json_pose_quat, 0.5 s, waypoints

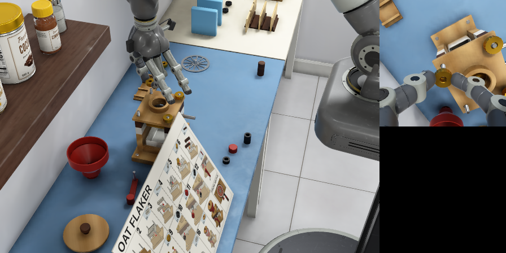R 649 29 198, 0 0 -100, -91 43 0, 19, tips 0 -22 175, 30 126 155, 0 21 177, -30 126 155. Base. Camera 89 1090 1098, 28 -68 -67, -93 -38 -1
{"arm": {"position": [0.649, 0.029, 0.198], "rotation": [0.000, 0.536, -0.844, -0.001], "gripper": 0.019, "thumb": [0.000, -0.022, 0.175], "index": [0.030, 0.126, 0.155], "middle": [0.000, 0.021, 0.177], "ring": [-0.030, 0.126, 0.155]}, "base": [0.000, 0.000, 0.000]}

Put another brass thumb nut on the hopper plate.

{"arm": {"position": [0.649, 0.029, 0.181], "gripper": 0.004, "thumb": [0.000, -0.006, 0.169], "index": [0.030, 0.126, 0.156], "middle": [0.000, -0.004, 0.167]}}
